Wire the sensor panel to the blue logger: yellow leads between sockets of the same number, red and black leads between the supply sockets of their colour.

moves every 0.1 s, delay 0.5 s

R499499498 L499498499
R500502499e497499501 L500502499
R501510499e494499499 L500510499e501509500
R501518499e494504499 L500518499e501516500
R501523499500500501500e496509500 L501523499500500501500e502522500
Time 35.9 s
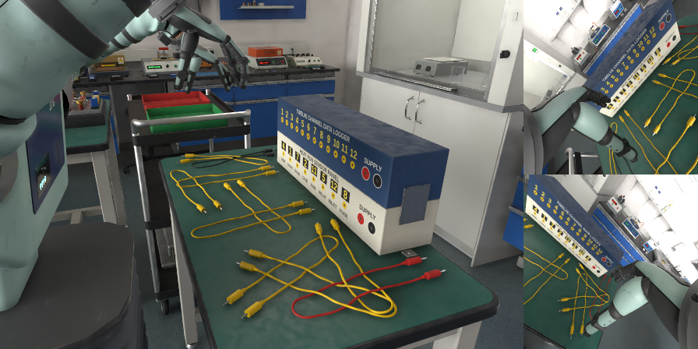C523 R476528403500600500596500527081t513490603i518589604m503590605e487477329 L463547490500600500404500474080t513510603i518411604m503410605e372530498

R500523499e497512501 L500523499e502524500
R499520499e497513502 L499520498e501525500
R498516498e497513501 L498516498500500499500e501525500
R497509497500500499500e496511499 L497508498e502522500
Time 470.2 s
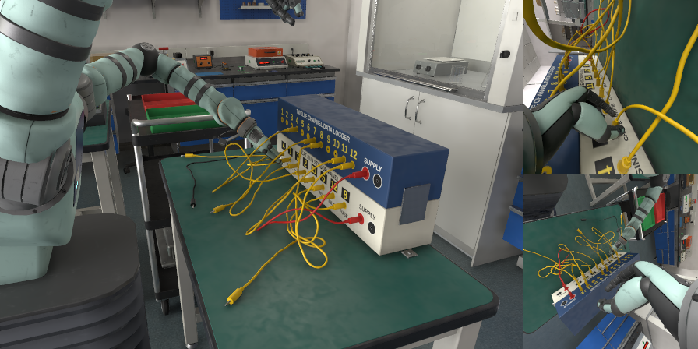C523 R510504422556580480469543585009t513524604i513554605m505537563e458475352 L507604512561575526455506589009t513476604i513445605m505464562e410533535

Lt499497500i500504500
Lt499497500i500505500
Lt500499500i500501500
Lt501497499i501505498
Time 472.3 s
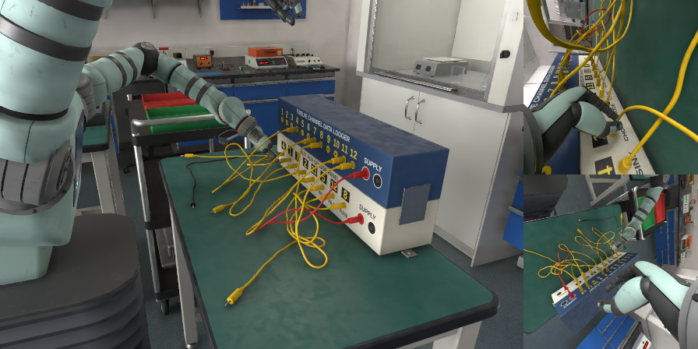C523 R510504422556580480469543585009t513524604i513554605m505537563e458475352 L507603512559577525455506589000t513469604i514455606m505463555e410533535

L509499504
hold
hold
hold
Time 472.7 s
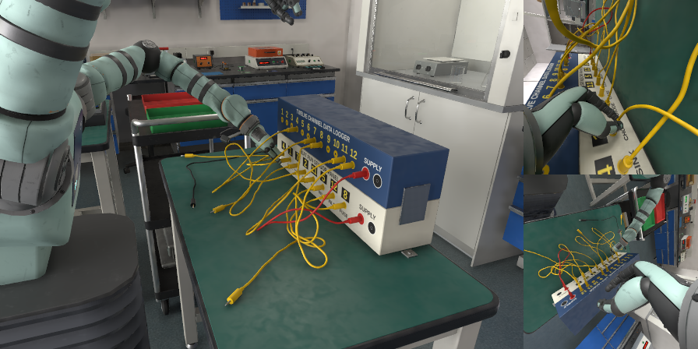C523 R510504422556580480469543585009t513524604i513554605m505537563e458475352 L508603513556579525454505589000t514470604i515456605m505462553e412532534

L502500502
L500500501
L498499500500500500500
L496499499
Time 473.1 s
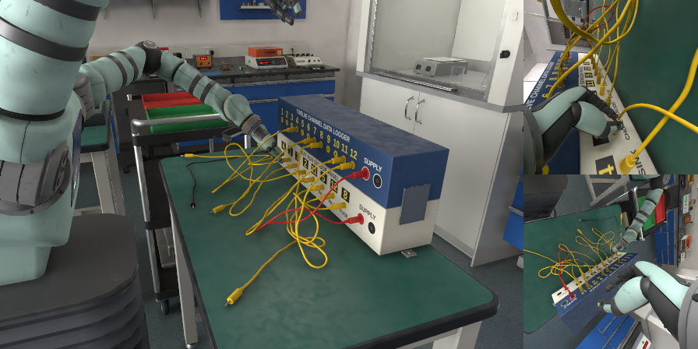C523 R510504421556580480469543585009t513524604i513554605m505537563e458475352 L509603513556579525454505589000t514470604i515456605m505462553e414532534

L497499498
hold
hold
hold
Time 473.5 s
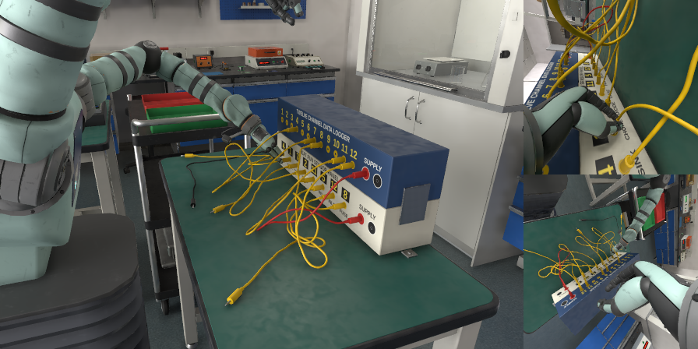C523 R510504422556580480469543585009t513524604i513554605m505537563e458475352 L509603513557579525454505589000t513470604i515456605m505462553e413532534

hold
Lt502493498i501506497m500500502
Lt501500499i499497499m500501506
Lt501505500i499492500
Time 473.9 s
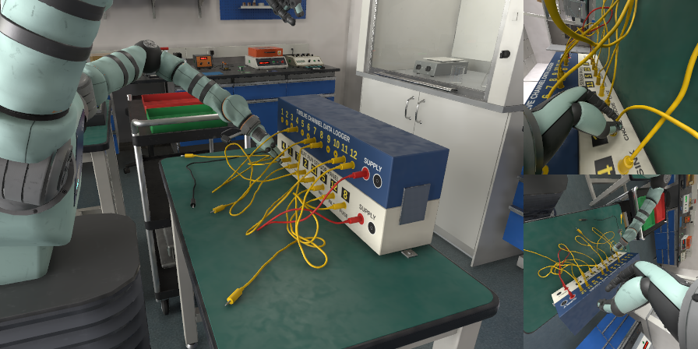C523 R510504422556580480469543585009t513524604i513554605m505537563e458475352 L508603512556579525454505589000t512469604i514455606m505462553e412532534

Lt501506500i499491500
Lt501506500i499493500m500500502
Lt500503500i499497500m500500502
hold
Lm500500502
hold
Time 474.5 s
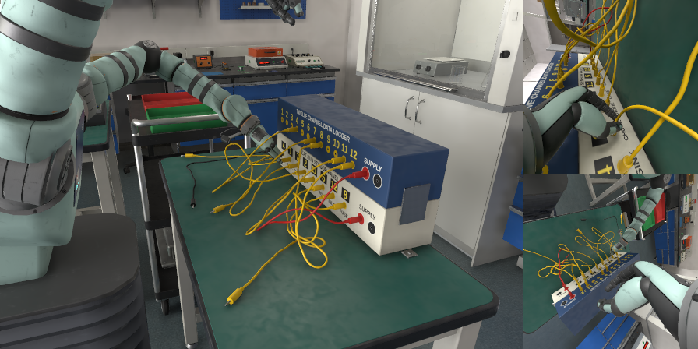C523 R510504422556580480469543585009t513524604i513554605m505537563e458475352 L508603513556579525454505589000t512471604i514452605m505463558e412532534

hold
Lm500500501
L499497499
L497495499
L494491499
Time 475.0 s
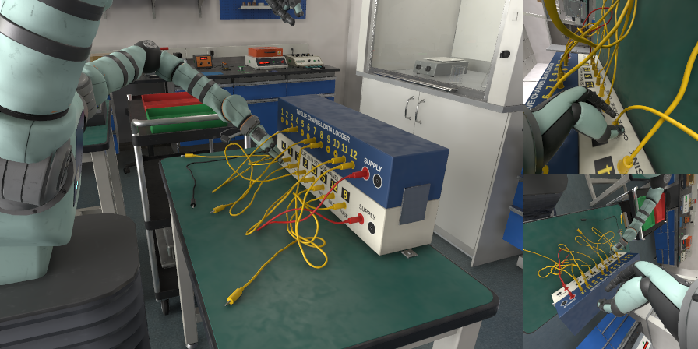C523 R510504422556580480469543585009t513524604i513554605m505537563e458475352 L508603512556579525454505589009t513476604i513446605m505464562e412532534

L489487500501503500500
L484485503501506500500
L480484508501511500500
L478485513501515500500
L478487515501517500500
L479490513500518500500
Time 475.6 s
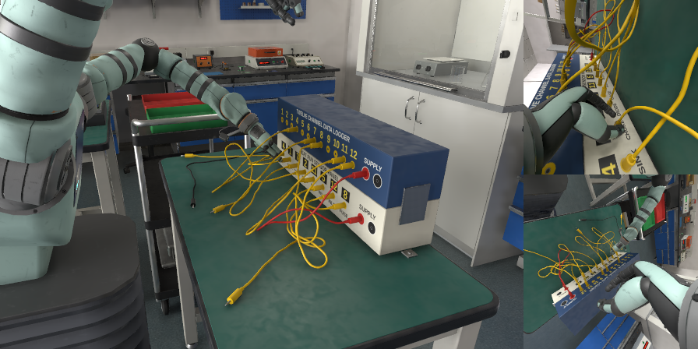C523 R510504422556580480469543585009t513524604i513554605m505537563e458475352 L506601513557579524455505589009t513476604i513446605m505464562e411530534

L480492510500518500500
L480494508501518499500
L480495507501519499500
L480494507500519500500
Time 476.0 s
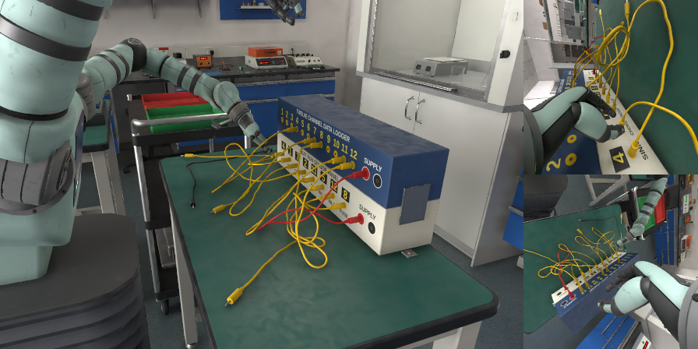C523 R510504422556580480469543585009t513524604i513554605m505537563e458475352 L498595517560578515472503596009t513476604i513446605m505464562e401531537

L480495507500519500500
L481495506501518500500
L481495505501518500500
L482495504501519500500e510499500
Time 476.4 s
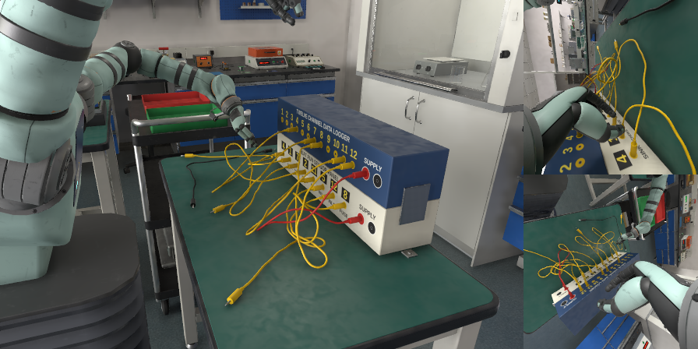C523 R510504422556580480469543585009t513524604i513554605m505537563e458475352 L489592521563578498500502600009t513476604i513446605m505464562e396533538

L482497503501519500500e511500499
L482498501501519500500e511501500
L483499499500518501500e511501499
L484499498500518500500
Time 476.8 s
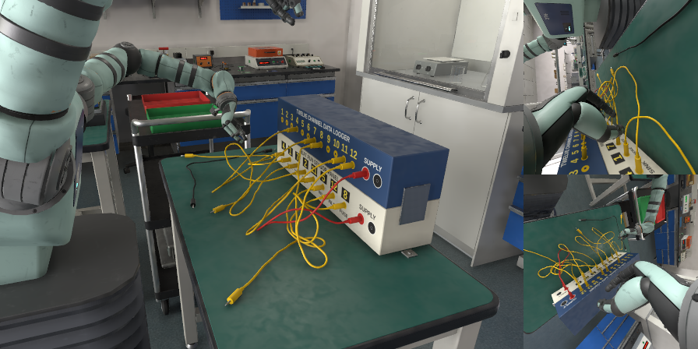C523 R510504422556580480469543585009t513524604i513554605m505537563e458475352 L480591524561577481528502596009t513476604i513446605m505464562e395533539

L484499498501519500500
L483499497501519500500
L483499497500519500500
L484499497500519500500
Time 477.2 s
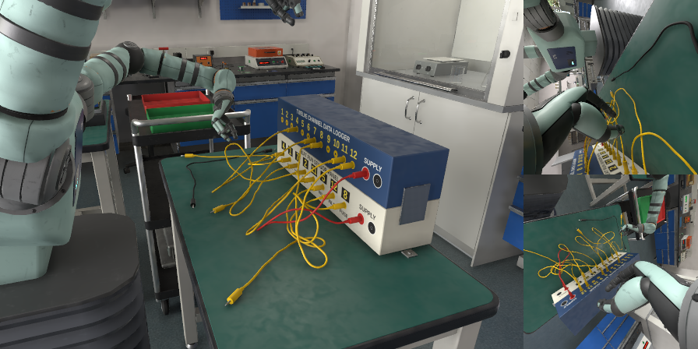C523 R510504422556580480469543585009t513524604i513554605m505537563e458475352 L472590526553577465554501584009t513476604i513446605m505464562e398533538

L484500497500518500500
L484500497500518500500
L484499497501519500500
L484499497501519500500
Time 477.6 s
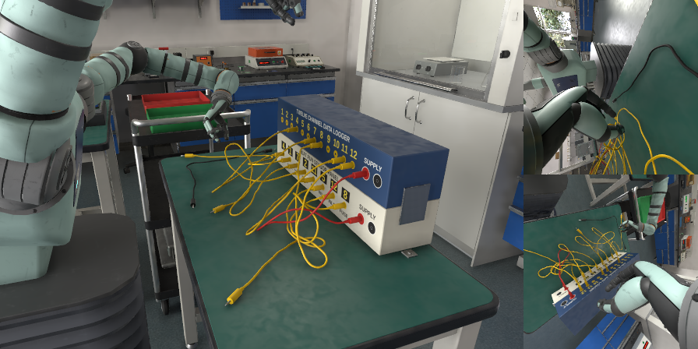C523 R510504422556580480469543585009t513524604i513554605m505537563e458475352 L465590525541577452576500565009t513476604i513446605m505464562e400533538

L485499498500519500500
L486499500500519500500
L489500502500519500500
L491501504500519500500
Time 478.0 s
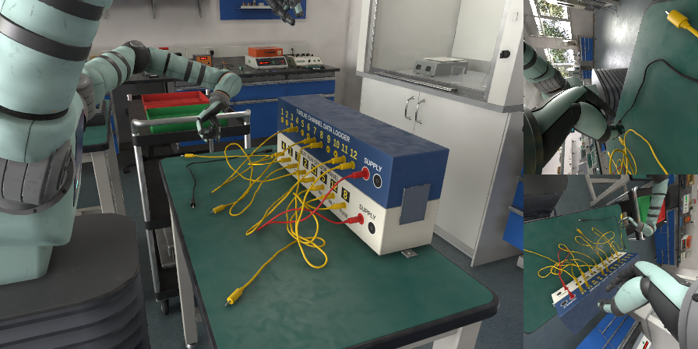C523 R510504422556580480469543585009t513524604i513554605m505537563e458475352 L457591524527577442591500542009t513476604i513446605m505464562e402532537

L492501505500518499500
L492501505500518499500
L492501506500519500500
L493500506500519500500
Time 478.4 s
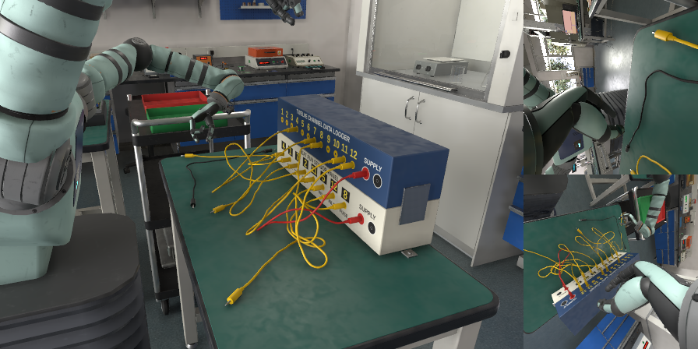C523 R510504422556580480469543585009t513524604i513554605m505537563e458475352 L450591524509577437599500514009t513476604i513446605m505464562e404530536

L493500506500518500500
L493501506500519500500
L492501505500519499500
L492501505501518499500
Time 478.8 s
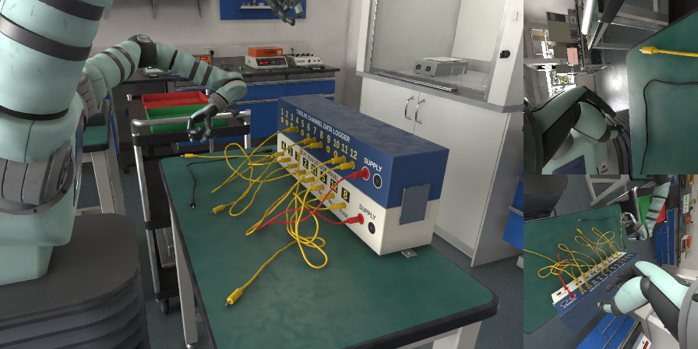C523 R510504422556580480469543585009t513524604i513554605m505537563e458475352 L446592527491576436599499485009t513476604i513446605m505464562e408528535

L492501506501518500500
L493501506500519500500
L494502507500519500500
L495502508500518499500
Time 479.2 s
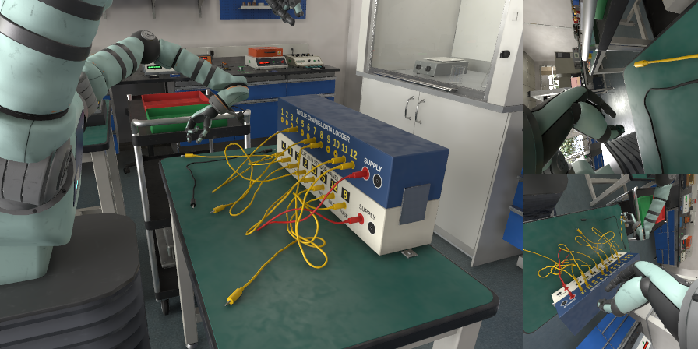C523 R510504422556580480469543585009t513524604i513554605m505537563e458475352 L443593531473576441591499458009t513476604i513446605m505464562e412525533

L496503510500518499500
L497504512500519500500
L498505512500519500500
L498505512501518500500
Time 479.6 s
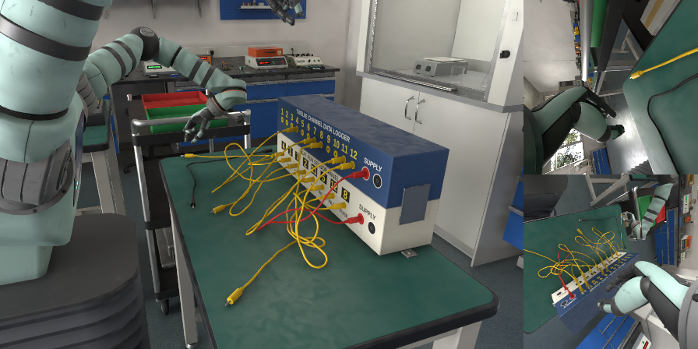C523 R510504422556580480469543585009t513524604i513554605m505537563e458475352 L440595535458576450575498434009t513476604i513446605m505464562e412523532

L498504513501518500500
L498504513500519499500
L498505512500519499500
L497505512500518500500
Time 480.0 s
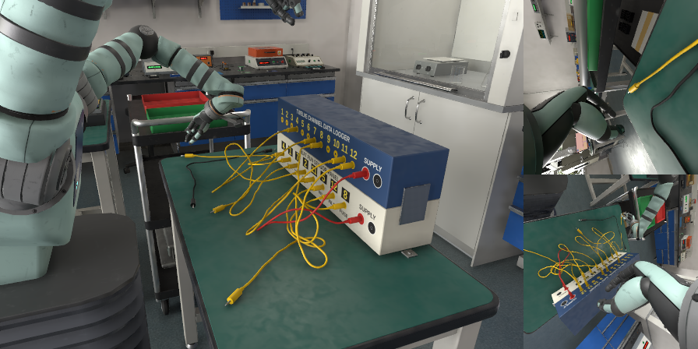C523 R510504422556580480469543585009t513524604i513554605m505537563e458475352 L438597540446576464553497415009t513476604i513446605m505464562e411521531

L497504511501517500500
L498503509501515500500
L498502507500511500500
L498501504500507499500
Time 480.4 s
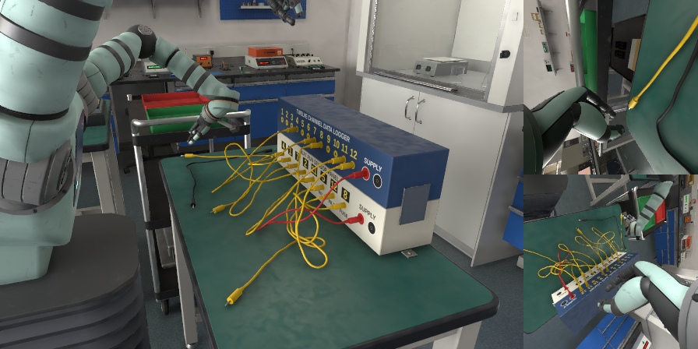C523 R510504422556580480469543585009t513524604i513554605m505537563e458475352 L437600547438576481527497404009t513476604i513446605m505464562e410521532

L499499501
L499498499500501500500
L500498499
hold
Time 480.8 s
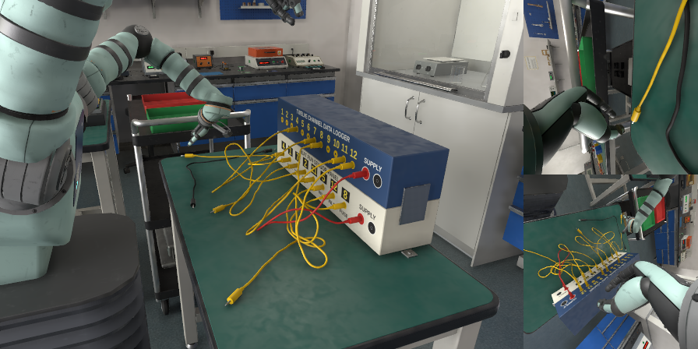C523 R510504422556580480469543585009t513524604i513554605m505537563e458475352 L437602553435576496503498400009t513476604i513446605m505464562e407521533

hold
L499502499
L499507498
L499513498500499500500
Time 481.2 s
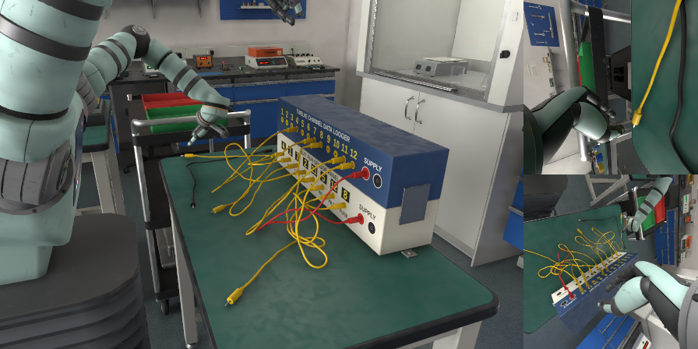C523 R510504422556580480469543585009t513524604i513554605m505537563e458475352 L436603554435576499498498400009t513476604i513446605m505464562e405521533

L499518499
L500517499
L500513498
L499508498501500499500
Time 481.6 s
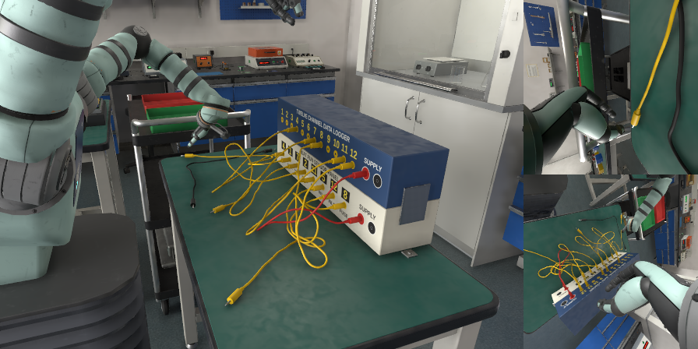C523 R510504422556580480469543585009t513524604i513554605m505537563e458475352 L436604554435576499498498400009t513476604i513446605m505464562e406522533

L499504499
hold
L499500499
hold
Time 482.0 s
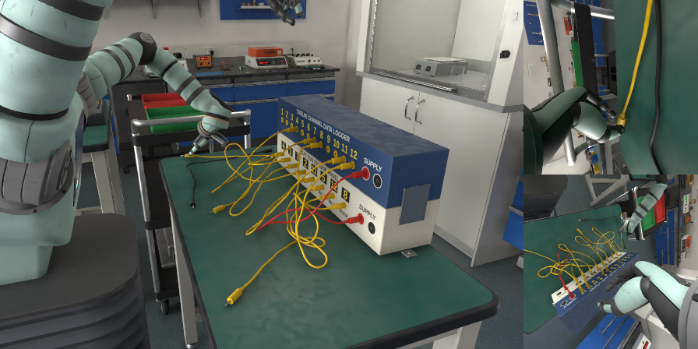C523 R510504422556580480469543585009t513524604i513554605m505537563e458475352 L437612554435576499499498400009t513476604i513446605m505464562e409526534

hold
Lt500498500i500503500
Lt500496500i501505500
hold
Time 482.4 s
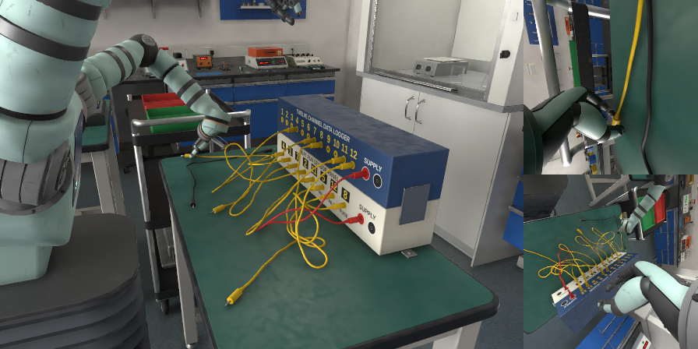C523 R510504421556580480469543585009t513524604i513554605m505537563e458475352 L436614554436577499499499400009t513476604i513445605m505464562e410528534

Lt500497501i501506500
Lt500497501i501507500
Lt500496500i501508499
Lt500494500i502510499
Lt500496499i501509498
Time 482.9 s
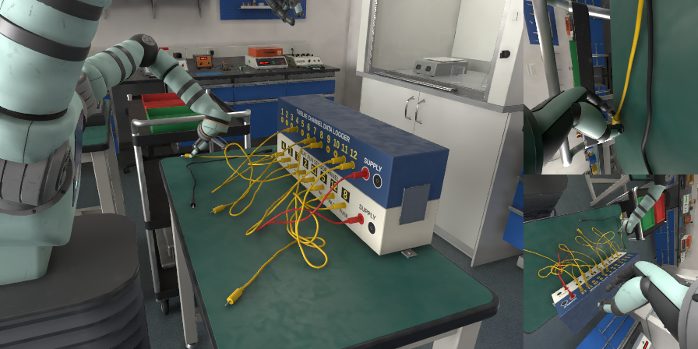C523 R510504422556580480469543585009t513524604i513554605m505537563e458475352 L437614554436577500499499400006t513474604i513446606m505464562e410528534

Lt501490497i503515495m500500498
Lt502484494i504520492m500500497
Lt503481493i504519492
L499501498499500500500t502482493i502520491m500500497
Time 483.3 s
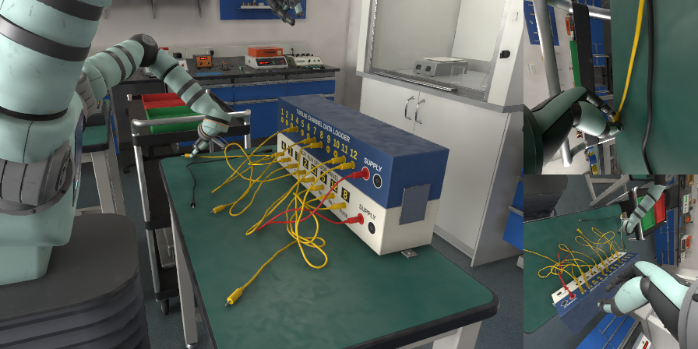C523 R510504422556580480469543585009t513524604i513554605m505537563e458475352 L437614554436577500499499400002t513471605i513448607m505464562e410527534

Li499520491m500500497
Lt503485494
Lm500500497
hold
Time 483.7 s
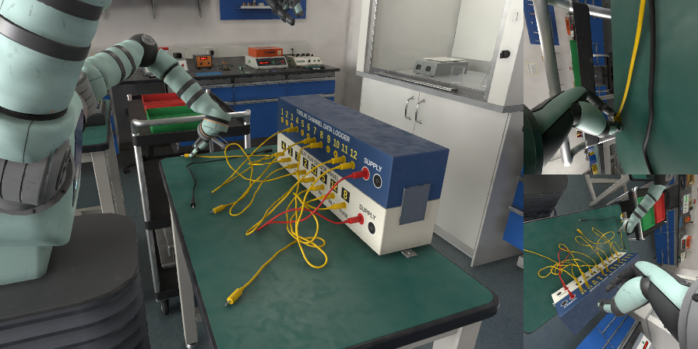C523 R510504421556580480469543585009t513524604i513554605m505537563e458475352 L436613554436577500499499400000t512470605i516451607m505464560e410527534

L498501499
L498498499m500500498
L499492499
L499483498
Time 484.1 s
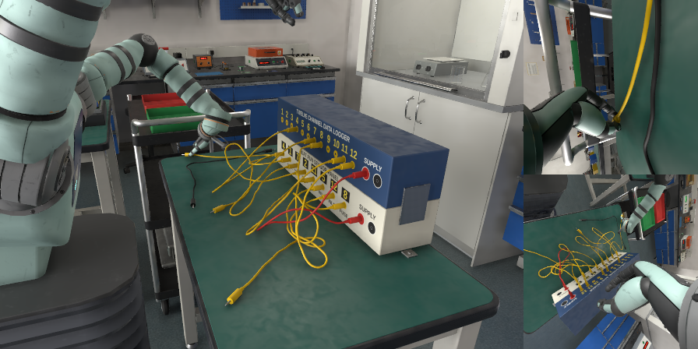C523 R510504421556580480469543585009t513524604i513554605m505537563e458475352 L437613554435576500500499400000t510469604i516451607m505463557e410527534

L498475496500498500500t504488496i499515494m500499499
L498471490500495500500t504491497i498512495m500499499
L499472484501492500500t505488496i500514494
L500476481501487500500t505486495i502516494
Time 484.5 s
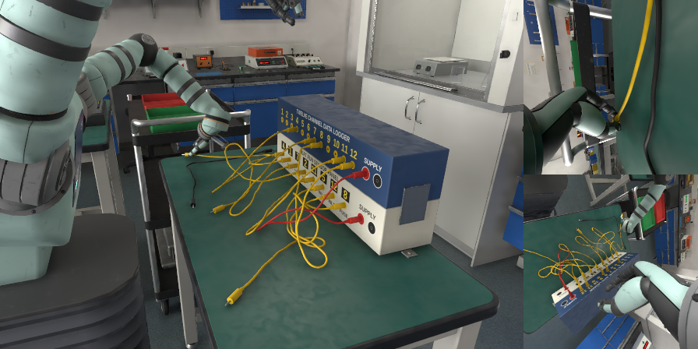C523 R510504422556580480469543585009t513524604i513554605m505537563e458475352 L437613554435576499499498400000t510469604i517451607m505463554e410527534

L501481479500484501500t504483494i503517493
L501485481500483501500t502482493i502518492
L501488483501482501500
L500489484501481501500t503484494i499516493
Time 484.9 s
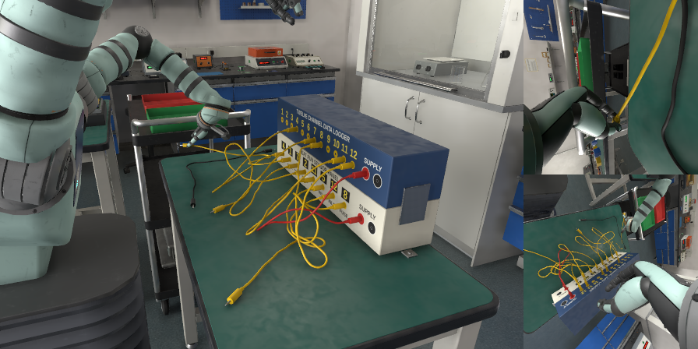C523 R510504422556580480469543585009t513524604i513554605m505537563e458475352 L436603551436577496504498400001t510471604i513451606m505463553e407522533

L500489485500481500500t506491497i494510496
L500489485500482500500t507496500i493507498
L500490486500482501500
L501491486500482501500t506494499i499511496
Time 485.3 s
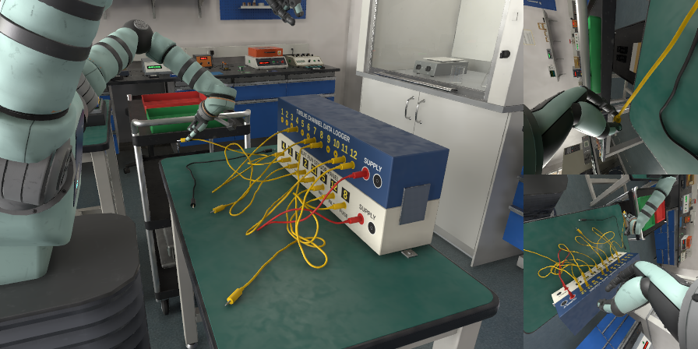C523 R510504422556580480469543585009t513524604i513554605m505537563e458475352 L437595542439577481528499404000t509470604i520453606m505462553e408518531

L501491486500482500500t502491497
L502491488500482500500
L503492490500481500500
L504492491500481501500t500490497i501509497
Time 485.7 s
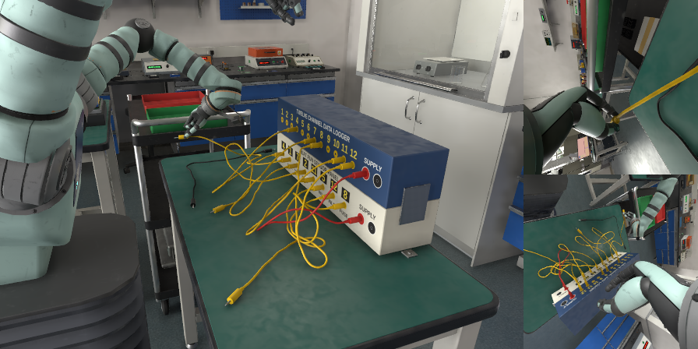C523 R510504422556580480469543585009t513524604i513554605m505537563e458475352 L437591535446577465554500416001t508470604i515451607m505462553e410517530

L505492491500482501500
L505493491500482500500
L504494492500482500500
L504493492500482500500
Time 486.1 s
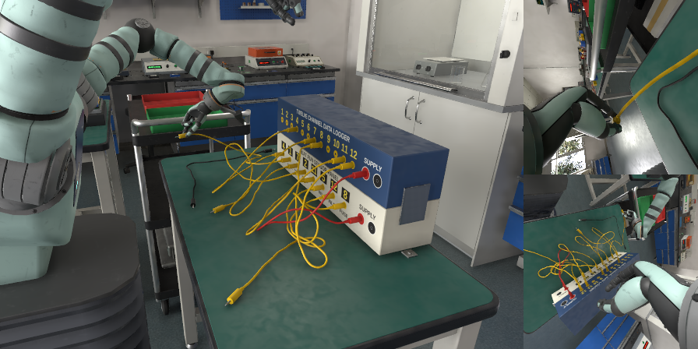C523 R510504422556580480469543585009t513524604i513554605m505537563e458475352 L438588530458577452575500434002t509472604i514452606m505462553e410517530

L504493491500482500500
L505493491500482500500
L505493491500482501500
L505493491500482501500
